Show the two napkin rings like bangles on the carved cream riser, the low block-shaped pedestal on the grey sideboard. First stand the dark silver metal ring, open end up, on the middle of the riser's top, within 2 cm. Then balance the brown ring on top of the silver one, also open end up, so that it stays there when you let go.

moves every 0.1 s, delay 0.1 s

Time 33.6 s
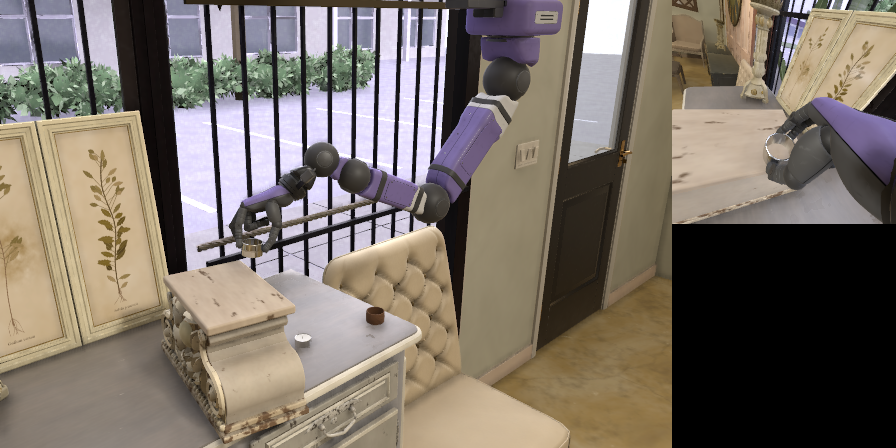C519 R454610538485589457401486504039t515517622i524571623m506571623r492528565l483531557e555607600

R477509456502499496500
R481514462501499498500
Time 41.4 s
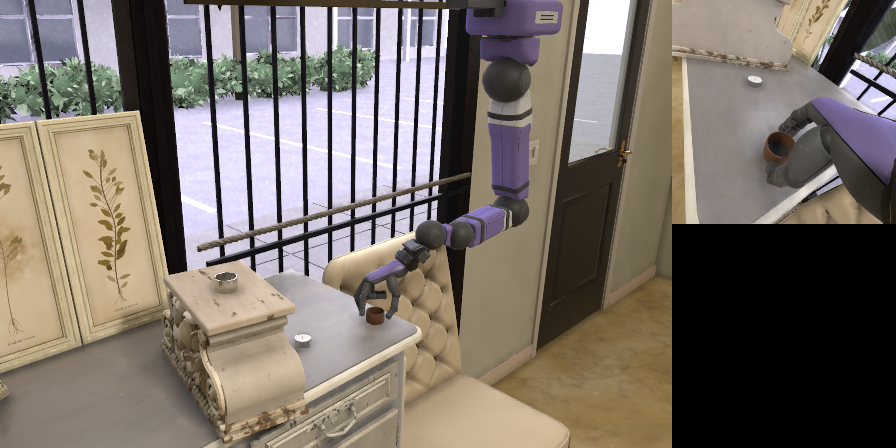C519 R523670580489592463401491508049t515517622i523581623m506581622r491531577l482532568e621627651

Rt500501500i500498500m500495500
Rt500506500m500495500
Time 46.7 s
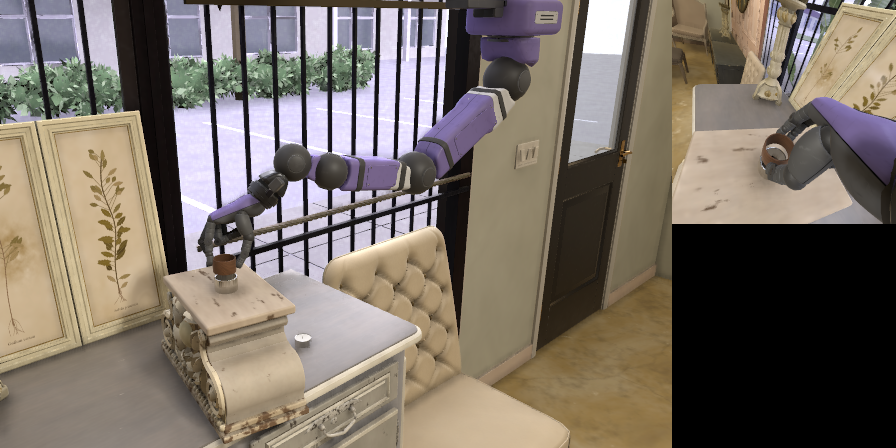C519 R445610518491592462400491503038t515517622i524570623m506569622r492529564l483531556e543584584

hold
R500502500
R500504500501500499500
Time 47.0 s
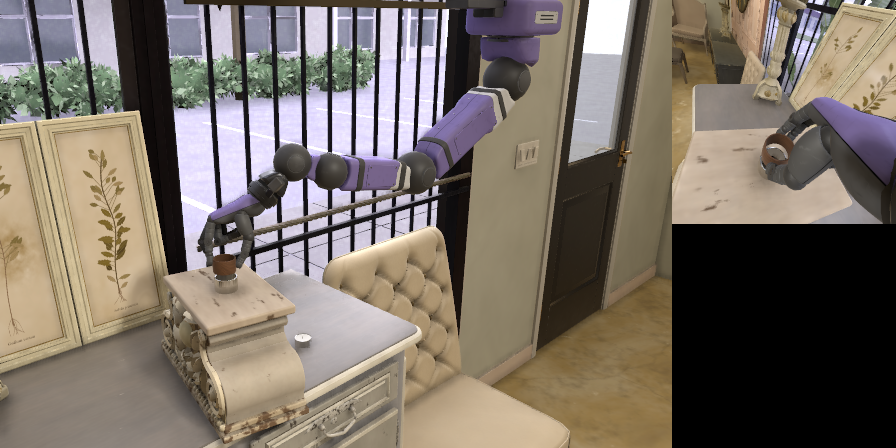C519 R445610518491592462400491503038t515517622i524570623m506569622r492529564l483531556e543584584

R501506500
R501504500
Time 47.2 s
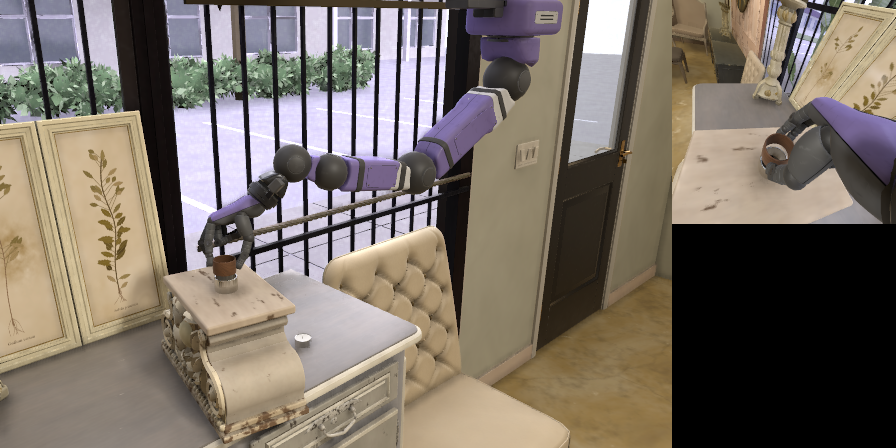C519 R445611518492592463400492503038t515517622i524570623m506569622r492529564l483531556e543584584

R501505500
R500503500
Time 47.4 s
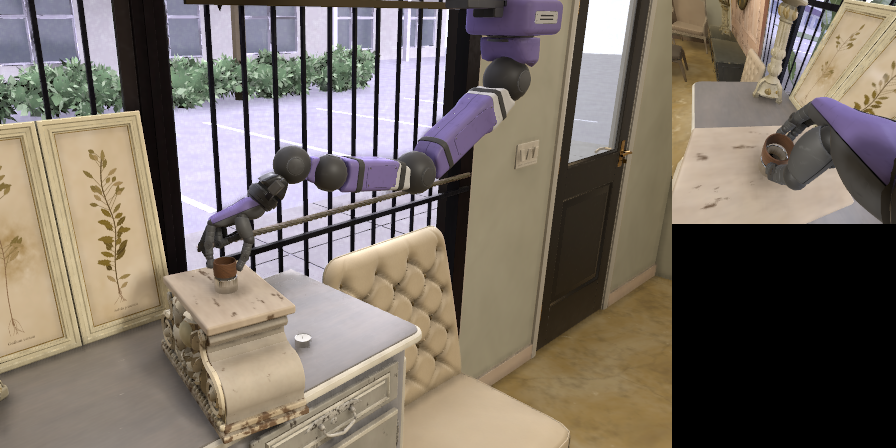C519 R445612518492593463400492503038t515517622i524570623m506569622r492529564l483531556e543584584

R500503500
R500503500
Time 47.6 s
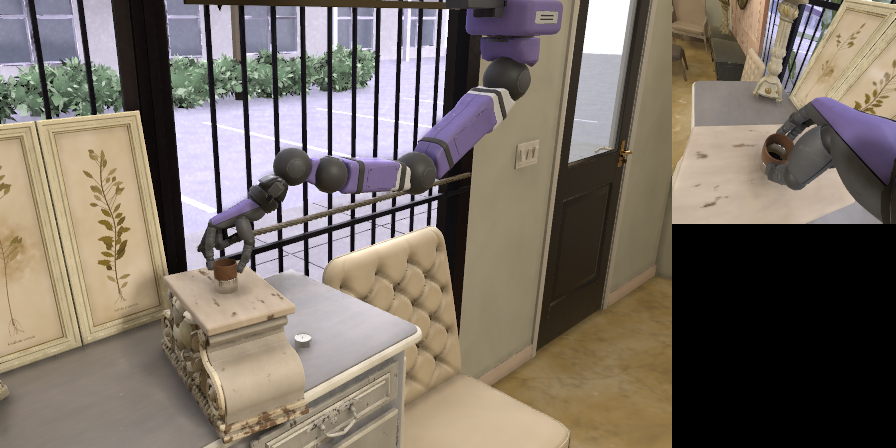C519 R445613518492593463400492503038t515517622i524570623m506569622r492529564l483531556e544584584

R500500500
hold
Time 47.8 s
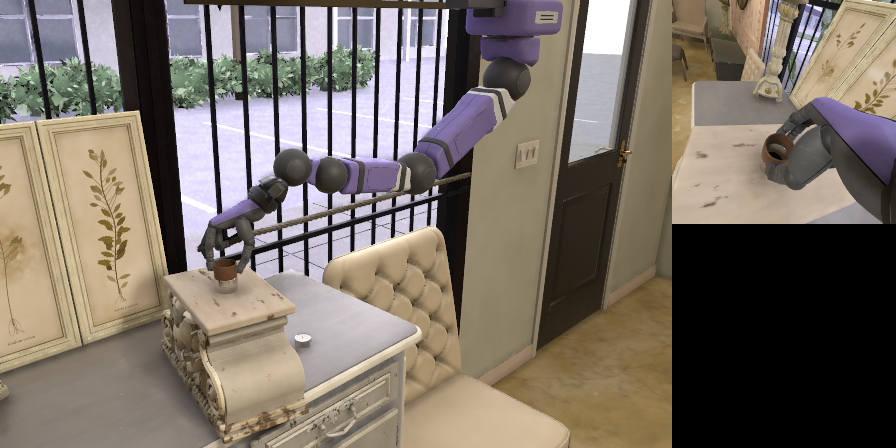C519 R445613518492593463400492503038t516517622i524570623m506569622r492529564l483531556e544584585

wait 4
Rt502520496i499488498m499492498
Rt501509499i500495499m500496499
Rt500499500i500501500m500501500r500500499
Rt500498500i500502500m500502500r500499500
Rt500498500i499503500m500503500r499500500
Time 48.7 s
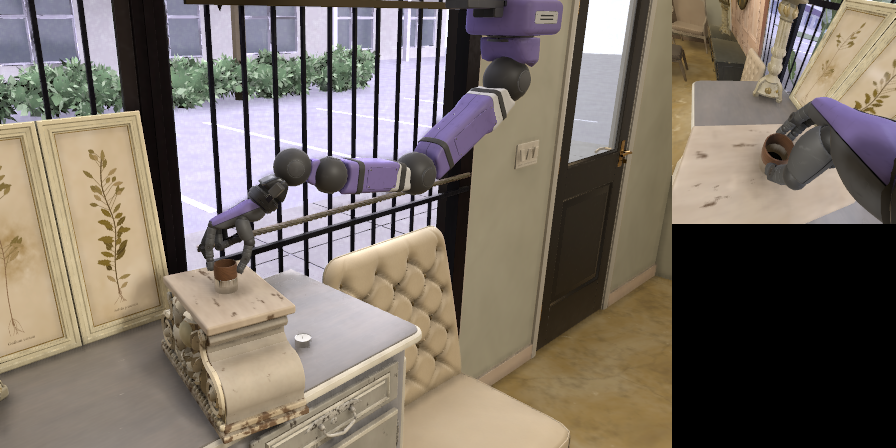C519 R445613518492593463400492503041t516515622i524572623m506570623r492529564l483531556e544584585

Rt500497500i499504500m500504500r500501500
Rt500492500i500512500m500511500r500501504l500501504
Rt499494499i500512499m500512500r500501506l500500505
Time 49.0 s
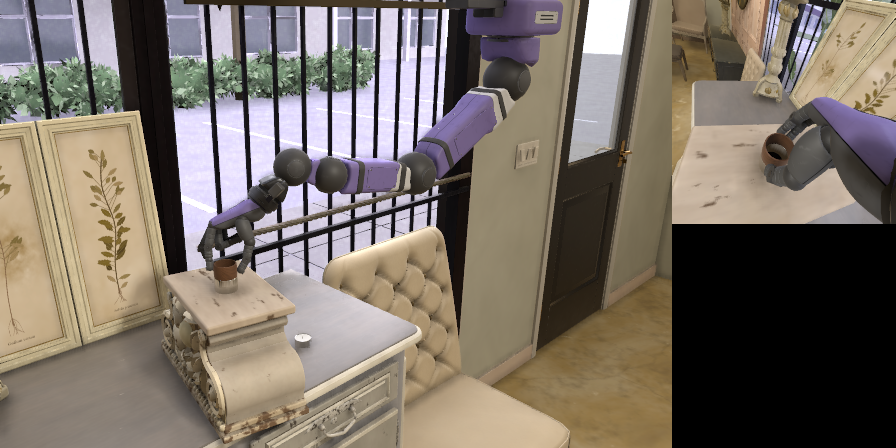C519 R445613518492593463400492503045t516513622i523574623m506573623r492528564l483531556e544584585

Rt499498499r499500504l500501510
Ri500503500r499502508l500500505
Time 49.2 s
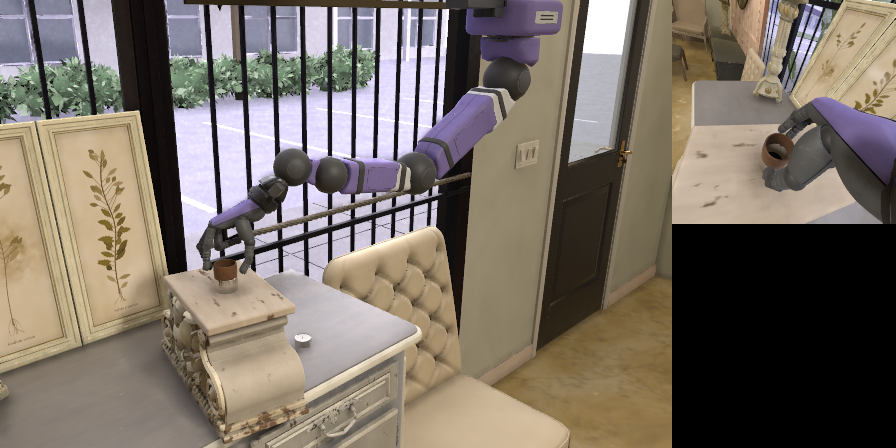C519 R445613518492593463400492503058t516508622i524582623m506580623r492529568l483531559e544584585

Rt500502500m500502500l500501508
R500493500r500502506l500501506
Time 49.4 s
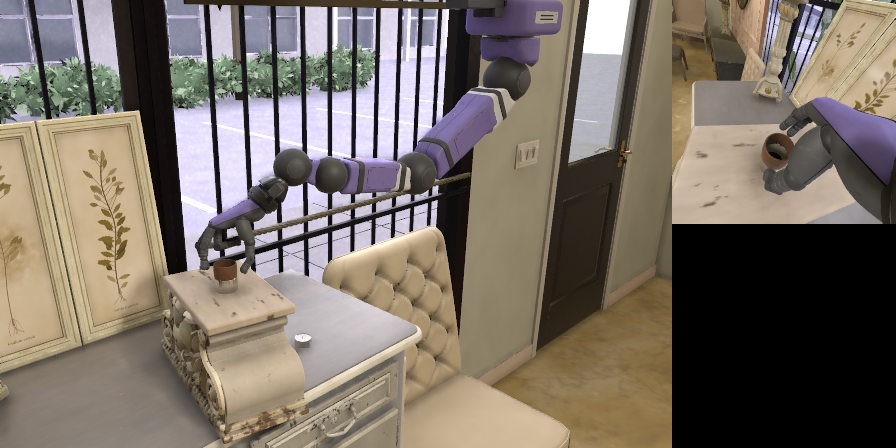C519 R445613518492593463400492503061t515509621i523585623m506584623r492529571l483531564e544584585

R500484501r500501503l500501506
R503473503500499501500r500500502l500501502
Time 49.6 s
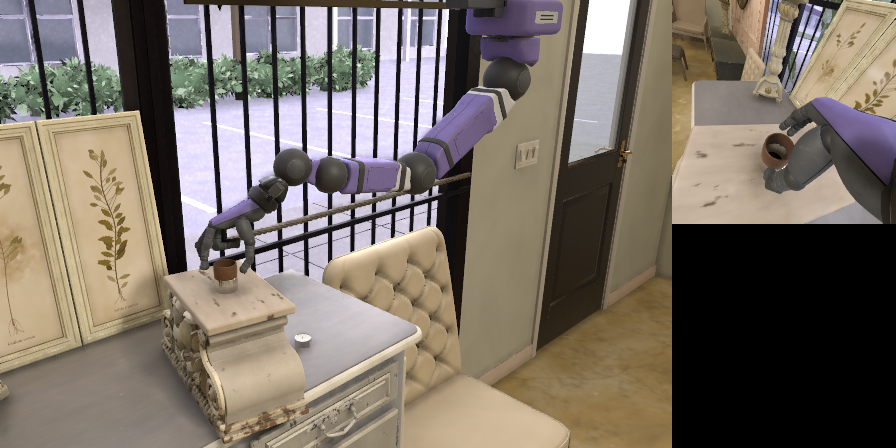C519 R445612518492593463400492503060t515510622i524585623m506585623r491531576l482531567e544584584

R508467507500497501500l500501502
R517469513499495502500
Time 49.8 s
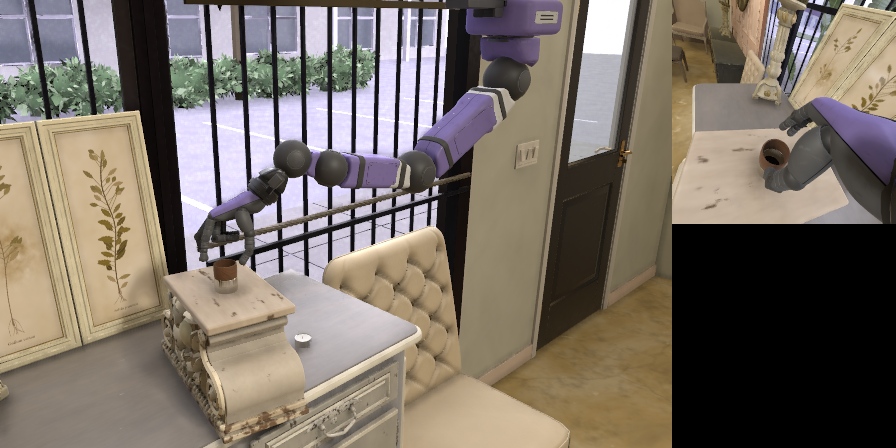C519 R446607518492592463400492502060t515510622i524585623m506585623r492531578l482532569e543583584

R526475520498493503500
R530485522498494503500
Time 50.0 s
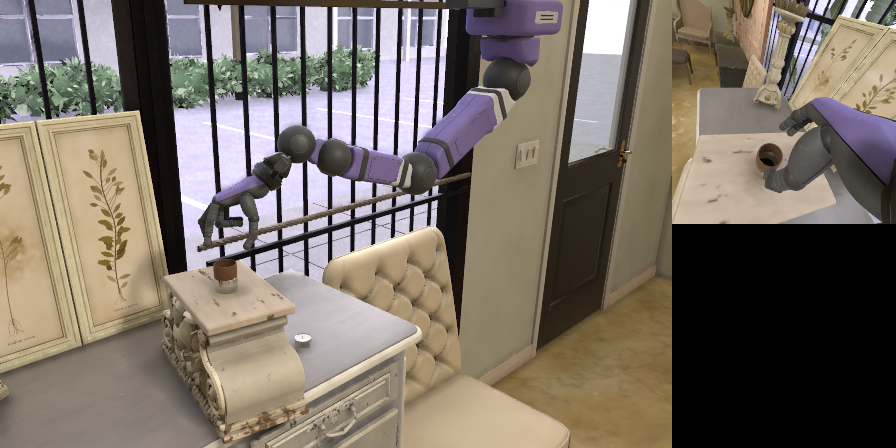C519 R449600521492592462400490499060t515510622i524585623m506585623r492531578l482532570e544586585

R526491519498496502500
R517496512499498501500
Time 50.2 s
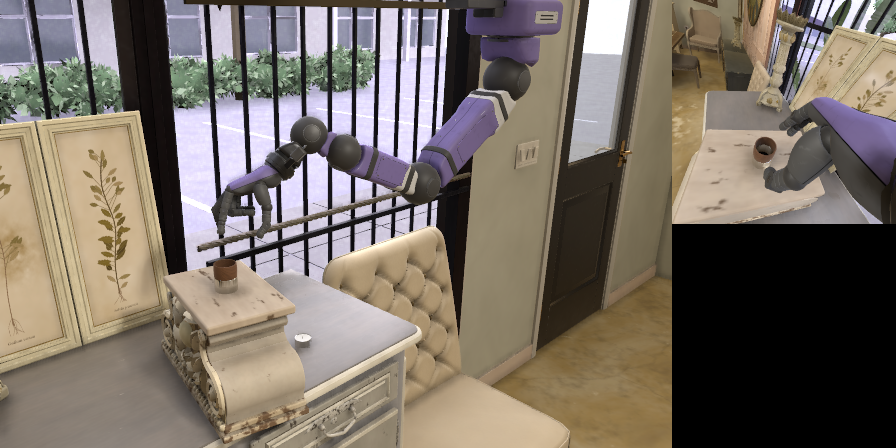C519 R455596525491591460401488494060t515510622i524585623m506585623r492531579l482532570e548592588

hold
hold
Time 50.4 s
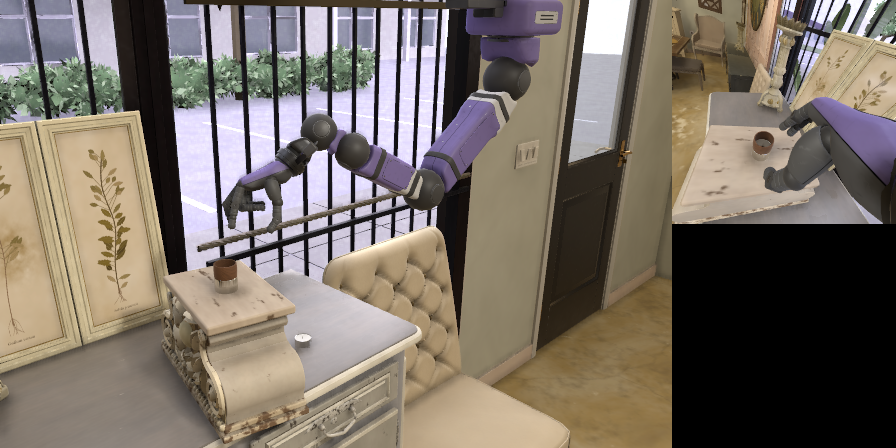C519 R459595528491591458401487493060t515510622i524585623m506585623r492531579l482532570e550596589

hold
hold
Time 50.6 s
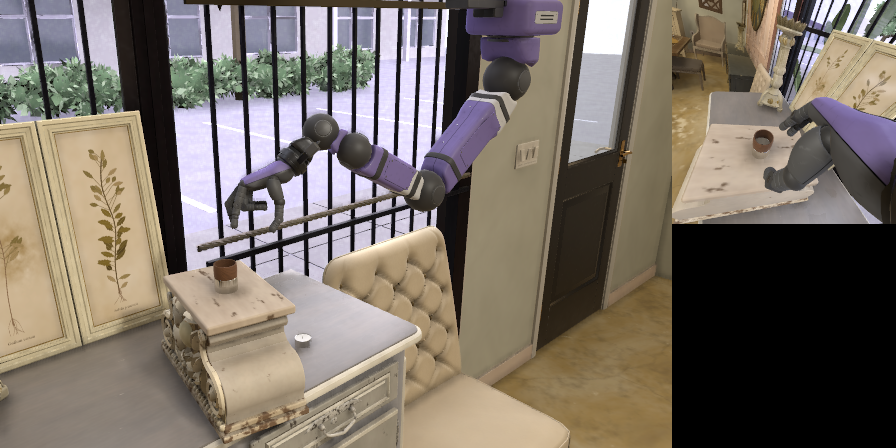C519 R459595528491591459401487493060t515510622i524585623m506585623r492531579l482532570e550596589

hold
hold
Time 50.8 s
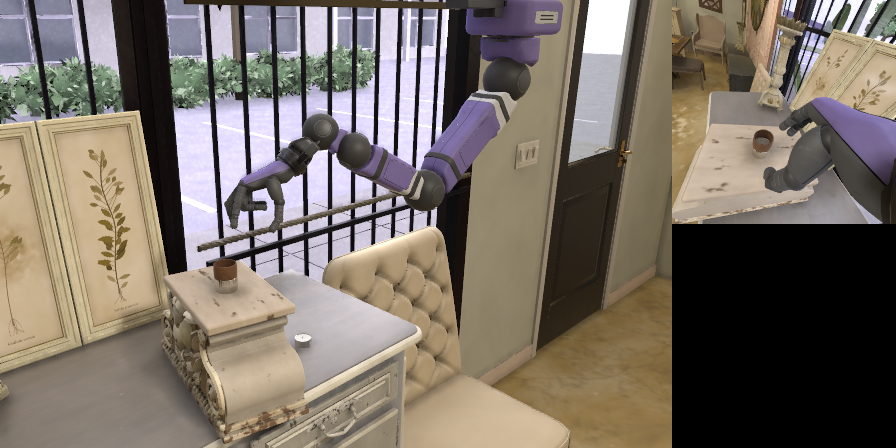C519 R459595528491591459401487493060t515510622i524585623m506585623r492531579l482532570e550596589

hold
hold
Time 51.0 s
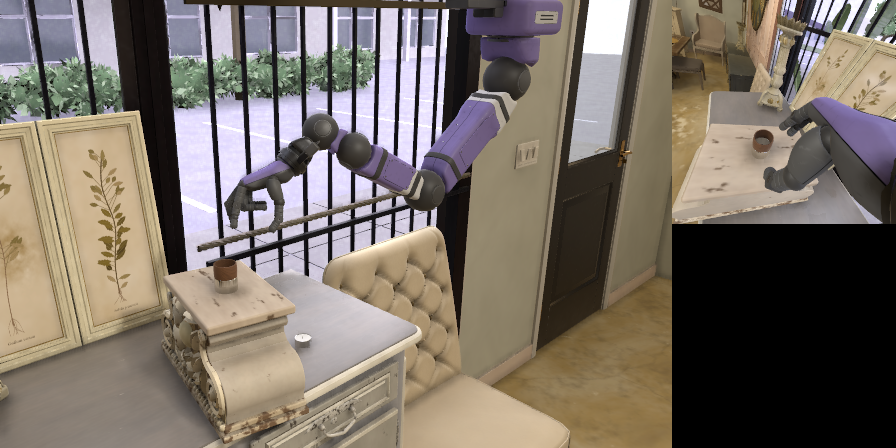C519 R459595528491591459401487493060t515510622i524585623m506585623r492531579l482532570e550596589

hold
hold
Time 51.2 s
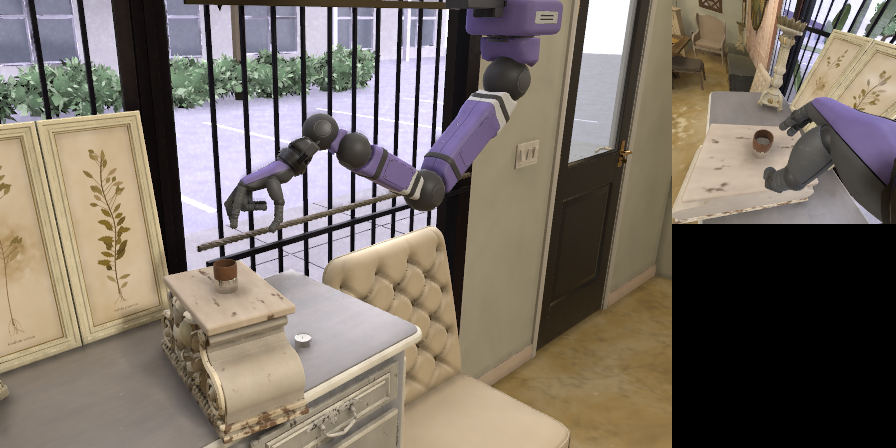C519 R459595528491591459401487493060t515510622i524585623m506585623r492531579l482532570e550596589

hold
hold
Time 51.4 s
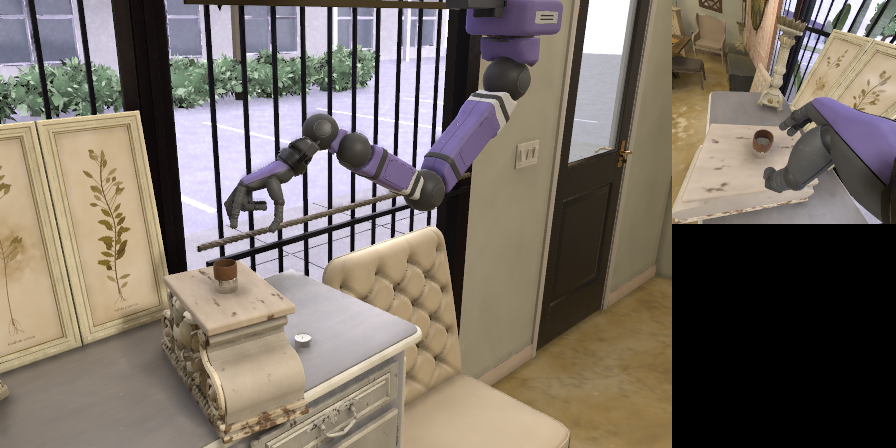C519 R459595528491591459401487493060t515510622i524585623m506585623r492531579l482532570e550596589

done
